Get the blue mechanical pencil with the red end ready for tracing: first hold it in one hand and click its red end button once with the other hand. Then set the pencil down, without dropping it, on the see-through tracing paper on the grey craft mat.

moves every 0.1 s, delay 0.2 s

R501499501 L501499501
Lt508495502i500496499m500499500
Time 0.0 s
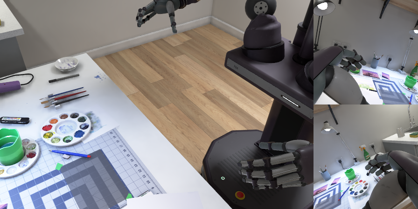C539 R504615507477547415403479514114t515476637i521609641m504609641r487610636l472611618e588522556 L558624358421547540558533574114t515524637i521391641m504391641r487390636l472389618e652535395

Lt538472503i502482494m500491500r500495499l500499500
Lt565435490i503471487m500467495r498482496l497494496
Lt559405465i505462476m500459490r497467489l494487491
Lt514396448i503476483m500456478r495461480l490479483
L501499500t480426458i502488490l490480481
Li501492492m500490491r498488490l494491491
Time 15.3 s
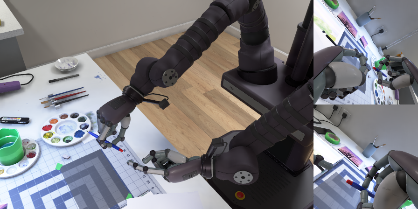C539 R470655392475594475433465434000t515531621i518549624m507538565r491537557l477535552e569576471 L500652390430500571568471567000t535411606i529382640m505469567r491471561l479470556e619580388

hold
hold
hold
L500499503e496499504
L498499507500499499500e495497507
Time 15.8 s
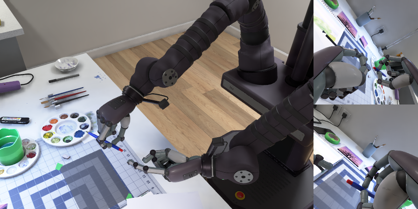C539 R470655392475594476433465434000t515531621i518549624m507538565r491537557l477535552e568576471 L500651390430500571568471567000t535411606i529382640m505469567r491471561l479470556e619580388

L496497513499497499500
L493497518498495498500
L492496520497495498500
L492496520498495498500
L493497516498496498500
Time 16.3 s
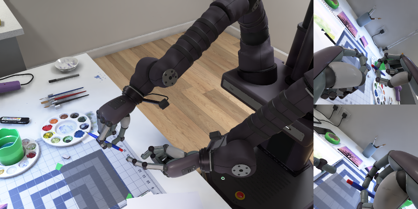C539 R470655392475594475433465434000t515531621i518549624m507538565r491537557l477535552e569576471 L498651394427502568565471570000t535411606i529382640m505469567r491471561l479470556e616577392

L493497512
L493499509
L492500508
L492500508
L492499508
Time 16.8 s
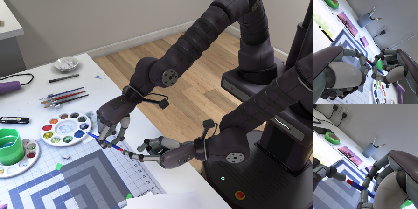C539 R470655392475594475433465434000t515531621i518549624m507538565r491537557l477535552e569576471 L495651399425504566562471573000t535411606i529382640m505469567r491471561l479470556e614575396

L494499507
Rt502505498i501493496 L495499505i500501501
Rt502506497i501492495 L497499504
Rt502507497i501491495
Rt502508496i501490494 Li500503501
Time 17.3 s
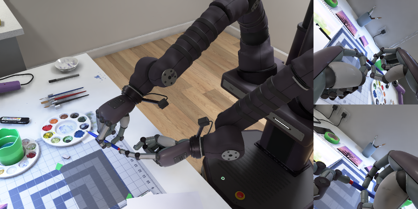C539 R469655393475594476433465435000t515531621i518549624m507538565r491537557l477535552e568576471 L492651400424505565561471574000t535411606i530381640m505469567r491471561l479470556e612575397

Rt502510496i502489493
Ri503488492
Li500503501
L500499503
L502499501i500503501
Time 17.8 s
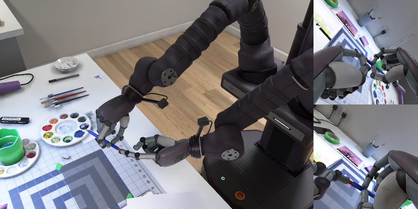C539 R469655393475594476433465435000t515531621i517549624m507538565r491537557l477535552e568576471 L492651400424505565561470574000t535411606i529382640m505469567r491471561l479470556e612575397

L506498498
L511497494
R502501499 L517496488
R501504499502501500500t502508496i502490494 L523495481
R498510498504502500500t501505498i501494497 L527494473i500499500
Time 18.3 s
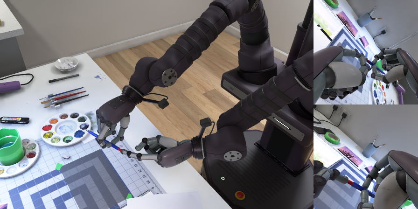C539 R470655392475594475433465434000t516531621i517549623m507538565r491537557l477535552e569576471 L495650399424505565562471573000t535411606i529384641m505469567r491471561l479470556e614575396

R496517496506503499500t501504498i501495497 L530493468
R493526495509504498500 L531491463e524495488
R492535492513506497500e510555458 L531490460i500499500
R491541491515507497500e508567457 L530490460
R491544489516508497500t501505498i502493496 L527491463
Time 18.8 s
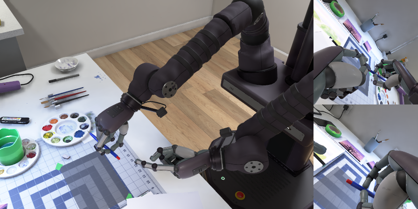C539 R467665391477597488429475435000t516531621i517549624m507538565r491537557l477535552e571586461 L508647384425505566562471573000t535411606i529382641m505469567r491471561l479470556e624572391

R491542490515507498500t501504498i501494497 L522492470
R492538492513506498500 L516494479
R494531495510505499500 L510495488
R496524498
R499519499503502500500
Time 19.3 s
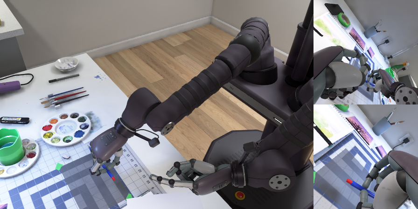C539 R464680388480598508423489438000t516531621i517549624m507538565r491537557l477535552e570613450 L515645373425505566562471573000t535411606i529382641m505469567r491471561l479470556e631572388

R499515501
R500512501
R500510501
R500507501
R500505501
